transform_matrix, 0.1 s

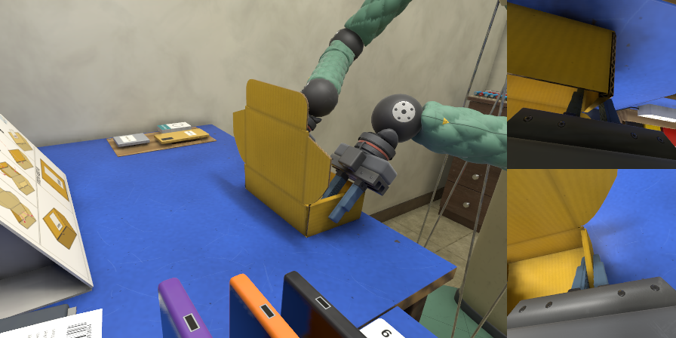R 708 -148 838, 66 13 -74, 20 -98 0, 9. L 666 58 841, 66 13 -74, -19 98 0, 26. Base. Camera 980 497 1145, -32 -86 -40, -94 34 3
right matrix: 0.726 0.198 0.658 0.708 0.149 -0.980 0.132 -0.148 0.671 0.002 -0.741 0.838; gripper: 0.009
left matrix: -0.727 -0.190 0.660 0.666 -0.141 0.982 0.127 0.058 -0.672 -0.001 -0.741 0.841; gripper: 0.026
base: 0.000 0.000 0.000

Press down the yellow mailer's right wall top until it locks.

right matrix: 0.727 0.192 0.659 0.708 0.144 -0.981 0.127 -0.149 0.671 0.003 -0.741 0.827; gripper: 0.008
left matrix: -0.727 -0.190 0.660 0.665 -0.142 0.982 0.127 0.059 -0.672 -0.001 -0.741 0.840
